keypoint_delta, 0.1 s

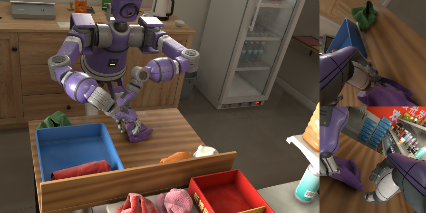R -5 839 1156, 14 98 12, 96 -17 24, 30, tips 15 24 124, 21 69 126, 4 69 126, -12 70 122. L -26 870 1273, 29 93 -21, 86 -15 49, 0, tips 14 -39 124, 26 -47 125, 3 -50 127, -13 -47 121. Base. Camera 927, 8 52 85, 99 -16 0

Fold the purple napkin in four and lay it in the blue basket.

R497474483481497519493502506t500500500i500500500m500500500r500500500 L523468504490504504491502501t503479491i494511495m502509495r500500500 B500500500
